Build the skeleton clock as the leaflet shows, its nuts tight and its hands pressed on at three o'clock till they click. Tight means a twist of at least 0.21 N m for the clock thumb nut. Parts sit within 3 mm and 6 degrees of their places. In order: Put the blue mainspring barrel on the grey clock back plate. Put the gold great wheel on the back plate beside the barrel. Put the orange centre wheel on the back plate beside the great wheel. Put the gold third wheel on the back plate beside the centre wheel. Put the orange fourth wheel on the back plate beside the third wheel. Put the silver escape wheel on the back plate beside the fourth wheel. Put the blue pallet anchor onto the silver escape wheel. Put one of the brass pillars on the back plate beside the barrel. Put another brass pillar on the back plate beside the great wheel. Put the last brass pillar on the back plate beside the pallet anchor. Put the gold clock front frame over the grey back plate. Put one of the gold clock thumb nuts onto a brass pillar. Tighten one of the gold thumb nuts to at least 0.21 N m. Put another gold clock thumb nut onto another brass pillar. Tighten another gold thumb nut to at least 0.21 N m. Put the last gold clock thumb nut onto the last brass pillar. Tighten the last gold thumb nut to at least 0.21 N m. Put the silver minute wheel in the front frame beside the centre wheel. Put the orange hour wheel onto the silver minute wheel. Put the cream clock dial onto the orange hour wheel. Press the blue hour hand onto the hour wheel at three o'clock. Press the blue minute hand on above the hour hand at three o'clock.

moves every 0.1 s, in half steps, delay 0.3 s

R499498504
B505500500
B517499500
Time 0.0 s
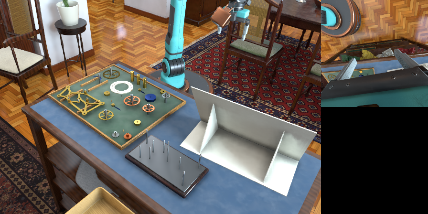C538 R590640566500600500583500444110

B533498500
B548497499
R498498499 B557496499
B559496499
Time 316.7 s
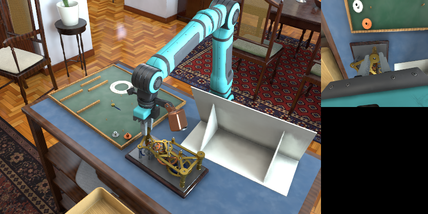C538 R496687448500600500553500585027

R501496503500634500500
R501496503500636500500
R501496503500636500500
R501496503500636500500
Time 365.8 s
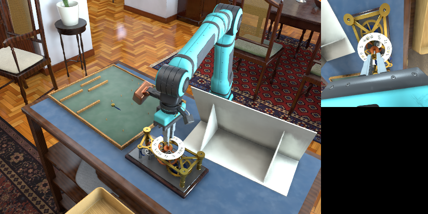C538 R515674425500600500437500423014

hold
hold
R499498504
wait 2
R499500504499500502500
R498502506
R499506508
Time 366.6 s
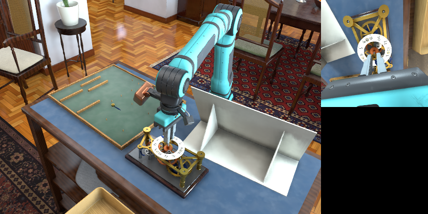C538 R515674425500600500436500423014

R500508506
R501512504
R499512502
R499514502
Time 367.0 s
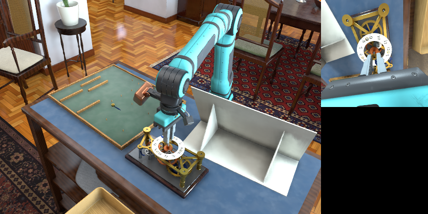C538 R515675425500600500436500423014

R499512502
R499516504502500501500
R499514504
R499514504
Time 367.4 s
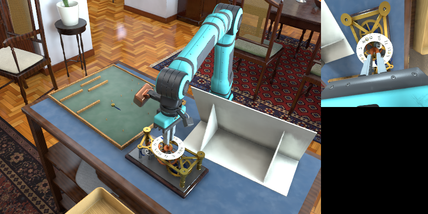C538 R515677425500600499436499423014

R499514504
R499512504
R499508504
R499506504
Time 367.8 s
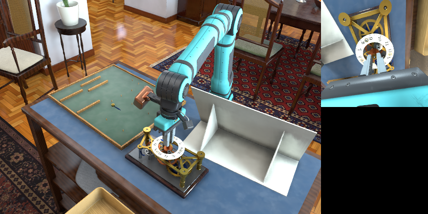C538 R515679425500600500436500423014

hold
hold
R499498502500500500500
hold
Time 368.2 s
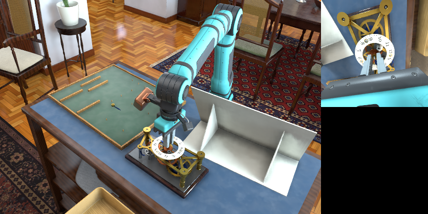C538 R515681425500600500436500423014

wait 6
R501498503500500500514
R501498503500500500508
hold
hold
R499494502
R499482504
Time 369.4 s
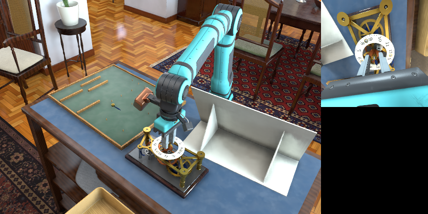C538 R515681425500600500436500423022

R498466506
R489448517500494500500
R480438533500486500504
R461446556500472500500
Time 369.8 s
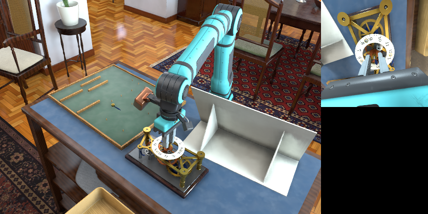C538 R515680425500600500436500423022

R446466578500460500500
R435490593500452500500
R430508600500450500500
R429518602500448500500
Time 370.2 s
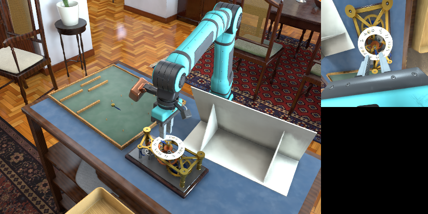C538 R512671430500600500443500418026

R430524605500448500500
R429526604499448502500
R429524604499448502500
R429524604501448503500
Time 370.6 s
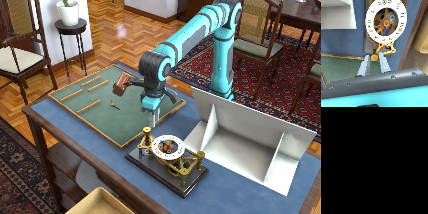C538 R501673445501600500468500405026

R429526602501448503500
R429526602501448503500
R431526603500448500504
R429526602500448500500
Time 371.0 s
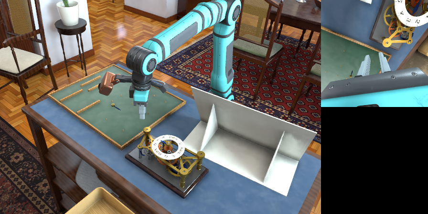C538 R490677461500600500496500400026

R429526602500448500500
R429524602499448502500
R431526603501448503500
R431526603501446503500
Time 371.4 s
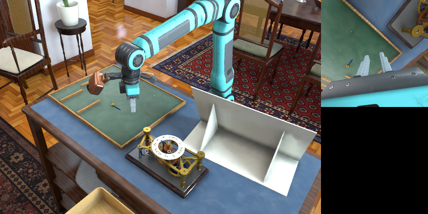C538 R477682479501600500528500404030

R431530603501446503500
R431534603500448500500
R432540601500448500500
R441544587500456500500
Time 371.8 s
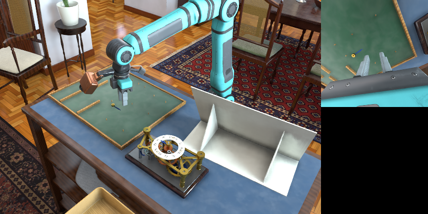C538 R467686493500600500551500414030

R455548567502466501500
R474536542501480503500
R488520521
hold
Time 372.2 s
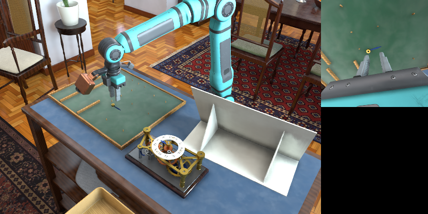C538 R457693508501600500572499431030

hold
R502498501500500500500
hold
R503504499
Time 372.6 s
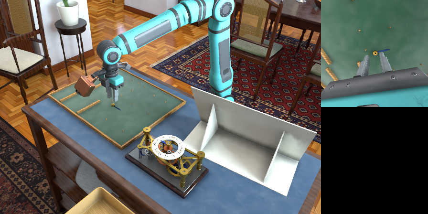C538 R454697512500600500576500435030

R501522496
R500538494
R500548494
R501542496
R503526499500498500500
hold
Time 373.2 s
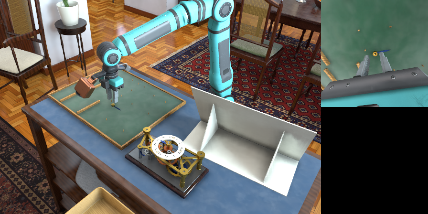C538 R454699511500600500576500435030

hold
R503498499498500499470
hold
hold
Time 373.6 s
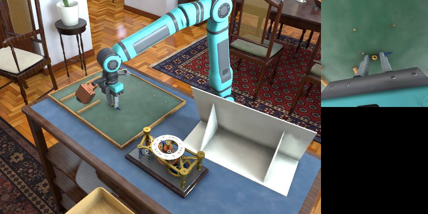C538 R454705511500600500577500436030

hold
R502490501
R502470501
R505442498500502500500
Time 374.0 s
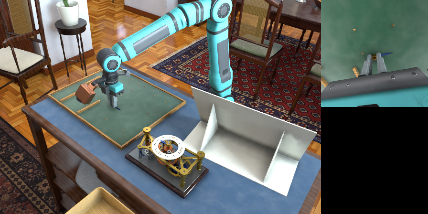C538 R454705510501600500577499436014

R513414488502508501500
R525400471502516501500
R541404445500530500500
R558420421500540500500
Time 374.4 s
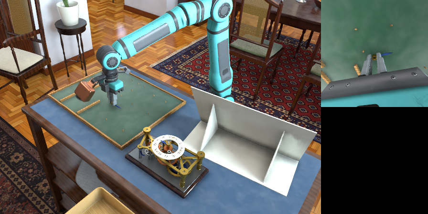C538 R454699510501600500576499435014

R570442406500548500500
R574458399500552500500
R576468400500554500500
R576472400498554499500
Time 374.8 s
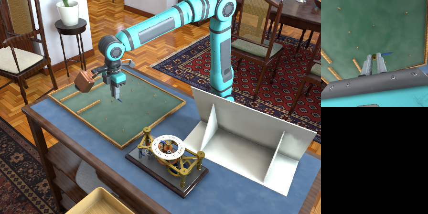C538 R460687502500600500565500424014

R577474398498552499500
R577476398498552499500
R577476398500552500500
R576476400500554500500
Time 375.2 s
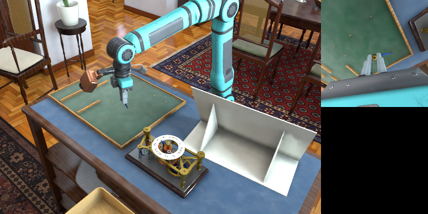C538 R471682486500600500541500409014

R576474400500554500500
R576476400498554499500
R575476397499552497500
R575476397499552497500
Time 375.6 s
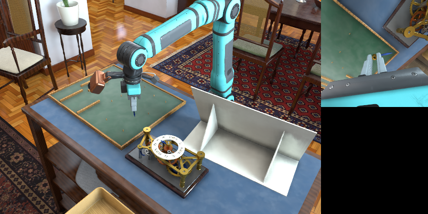C538 R483678470500600500513500401014

R574476399501552498500
R574476399500554500500
R576478400500554500500
R574482399498554499500
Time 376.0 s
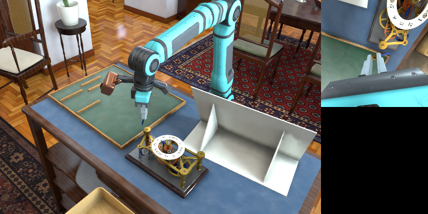C538 R494675454500600500484500401014

R574486399498552499500
R570496406499548497500
R560508422501540498500
R544516443501530498500
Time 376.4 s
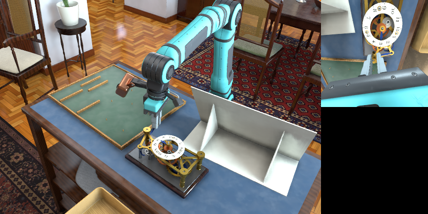C538 R506672438500600500456500410014

hold
R511506487498508499500
hold
hold
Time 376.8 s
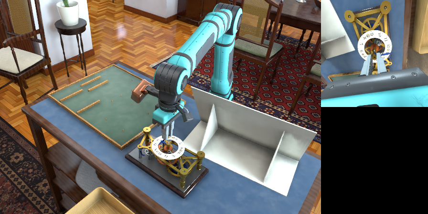C538 R515673426500600501438501422014

hold
R501500503
R501502504
R501506504
R501508504
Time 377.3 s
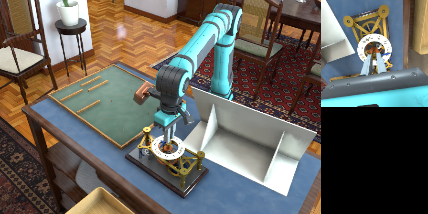C538 R515674425500600500436500423014

R501510503
R501512503
R499514502
R499514502
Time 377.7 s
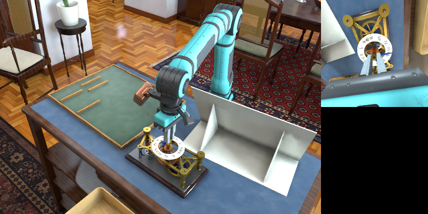C538 R515675425500600500436500423014

R499512502
R501510503
R501506503
R501504503
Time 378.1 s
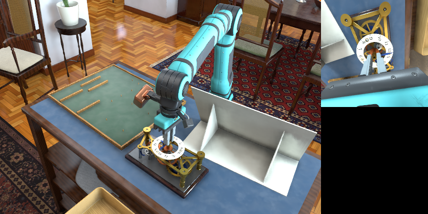C538 R515678425500600500436500423014

R501504503
hold
hold
R499498502
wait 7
R501498503500500500515
R501498503500500500508
hold
